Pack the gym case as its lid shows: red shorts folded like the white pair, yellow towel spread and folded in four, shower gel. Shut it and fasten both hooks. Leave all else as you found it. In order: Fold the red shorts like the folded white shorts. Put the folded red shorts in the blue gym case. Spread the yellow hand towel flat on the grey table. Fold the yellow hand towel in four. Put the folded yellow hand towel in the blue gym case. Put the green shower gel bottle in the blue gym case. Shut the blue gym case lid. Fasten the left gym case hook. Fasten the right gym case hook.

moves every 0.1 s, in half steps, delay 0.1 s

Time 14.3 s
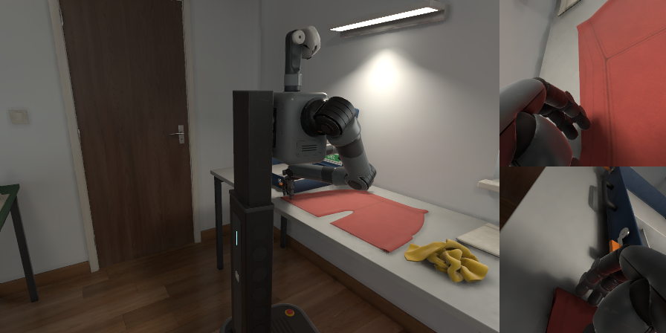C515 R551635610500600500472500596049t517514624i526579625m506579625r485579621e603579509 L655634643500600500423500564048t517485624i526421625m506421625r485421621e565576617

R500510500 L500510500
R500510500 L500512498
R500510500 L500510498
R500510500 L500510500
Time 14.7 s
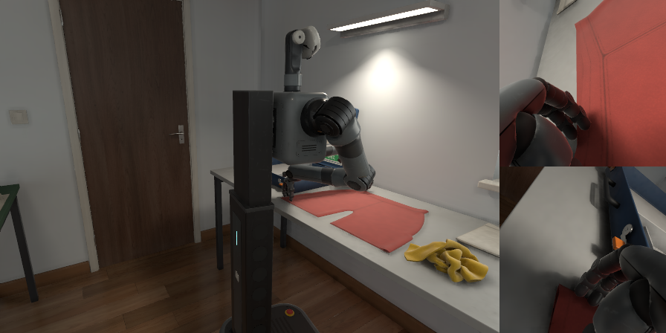C515 R551637610500600500472500596049t517514624i526579625m506579625r485579621e602579509 L655637643500600500423500564048t517485624i526421625m506421625r485421621e565576616

R498510498 L500510500
R500500500t500501499 L500498500
hold
R500500500
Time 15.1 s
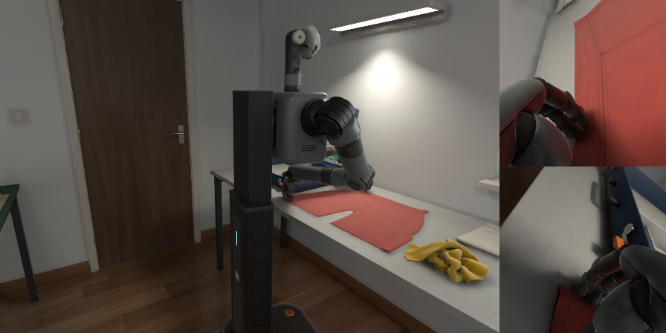C515 R551638610500600500472500596048t517514623i526579625m506579625r485579621e602579509 L655638643501600500423500564048t517485624i526421625m506421625r485421621e565576616

Rt500501500
hold
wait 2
R500504498 L500502500
R500506498 L500504500
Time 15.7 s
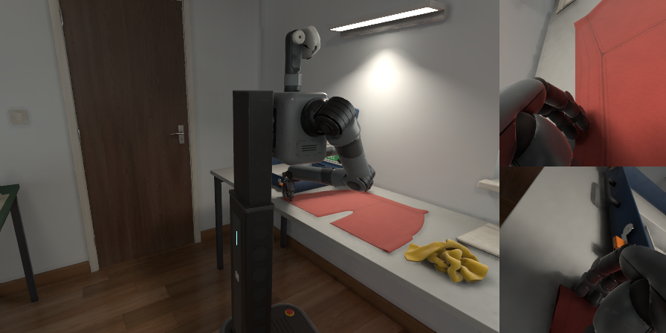C515 R551638610500600500472500596048t517515623i526579625m506579625r485579621e602580509 L655638643500600500423500564048t517485624i526421625m506421625r485421621e565576616

R500508500 L502506500
L502506500
L500508500
Rt501501501 L498508500
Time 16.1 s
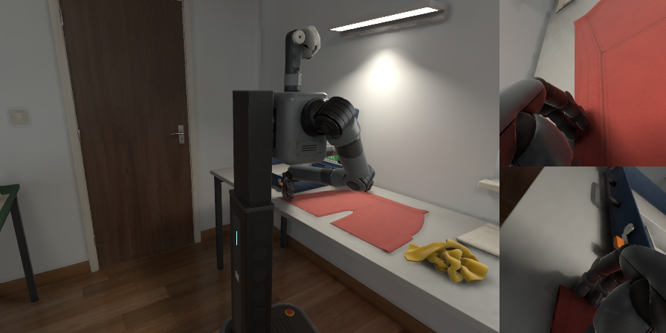C515 R551638610500600500472500596048t516514623i526579625m506579624r485579621e602580509 L655639643501600500423500564048t517485624i526421625m506421625r485421621e565576616

L500506500
Rm500501500 L500508500
R500506498 L500508500
Rt501501500r500497500 Lt500498500i500502500m500502500r500503500
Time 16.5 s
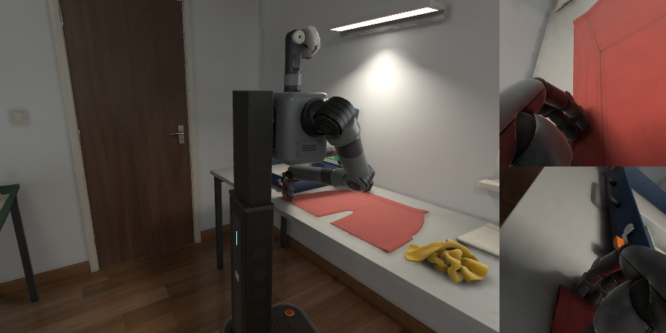C515 R551638610500600500472500596048t516515624i526579625m506579624r485579621e602579509 L655640643501600500423501564048t517486623i526421625m506422624r485421621e566575616

R502506498t501510499i500495500m500497500r501494500 L500508500t500490499i500505500r501506500
Rt502520496i499490498m500494499 Lt501480497i499510499m500505499
R502506496t503530492i499484497m500491498 L500508498t502470493i499517497m500509498r500505500
R502506496t503531490i499483496m500489497r500496500 L502508498t502471491i499518496m500510498r500505500
